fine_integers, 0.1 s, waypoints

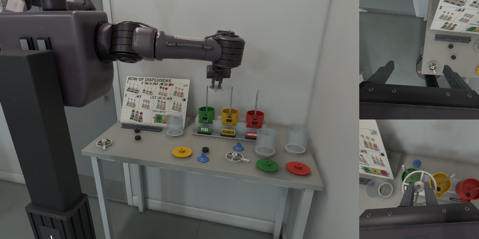R 602 -423 1155, 54 15 -83, 27 -96 0, 22. L 559 247 1259, 0 0 -100, 0 -100 0, 110. Base. Camera -627 -586 1491, 88 26 -39, 28 -96 -2
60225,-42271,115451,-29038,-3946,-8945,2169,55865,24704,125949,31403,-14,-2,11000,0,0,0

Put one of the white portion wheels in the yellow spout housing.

63799,-47490,117451,-28732,-4893,-8862,43,55862,24760,125942,31375,2,-75,11000,-29,32,4
